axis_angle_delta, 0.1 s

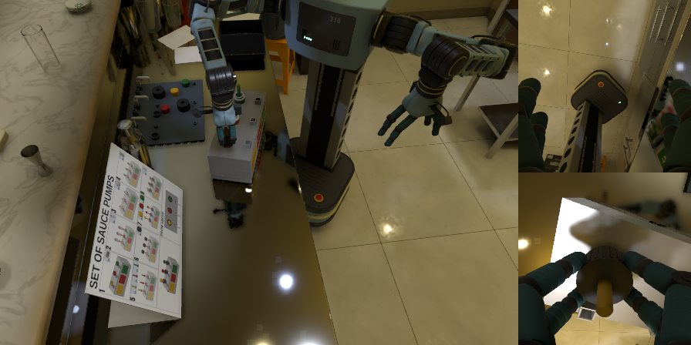R 548 -112 165, 0 1 -100, -75 -66 0, 31, tips 19 -23 130, 19 23 130, -19 23 130, -19 -23 130. L 422 381 337, 0 0 -100, 73 -69 0, 112, tips 19 66 131, 19 -66 131, -19 -66 131, -19 66 131. Base. Camera 1162 379 1000, -52 -31 -80, -51 86 0

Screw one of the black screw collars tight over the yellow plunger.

right position: 0.0 -0.1 0.0; rotation: 0.00 0.00 -1.00 32.5; gripper: 1.6; thumb: -0.1 1.3 -0.4; index: 0.1 -2.0 -0.7; middle: 0.1 -2.0 -0.7; ring: 0.1 2.0 -0.7
left position: 0.0 0.0 0.0
base: 0.0 0.0 0.0
